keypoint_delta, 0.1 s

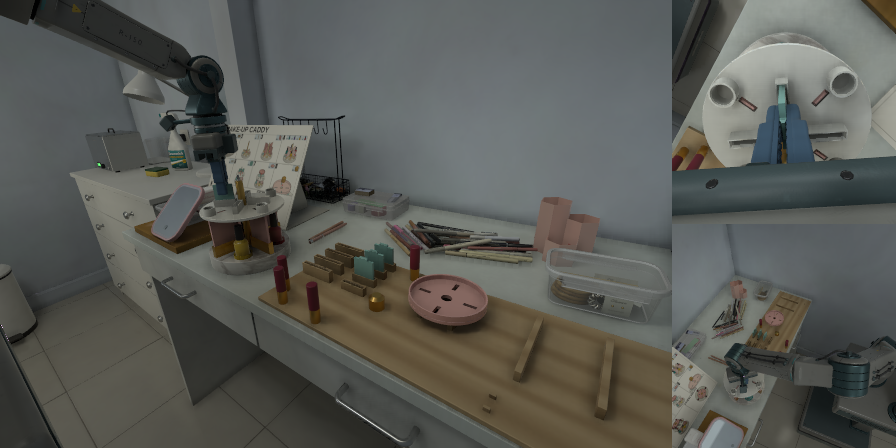R -260 181 694, 0 100 0, -1 0 100, 4. Base. Camera 349, -2 37 93, 100 7 0

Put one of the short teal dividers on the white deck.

R500501500500500486499500514 B500500500
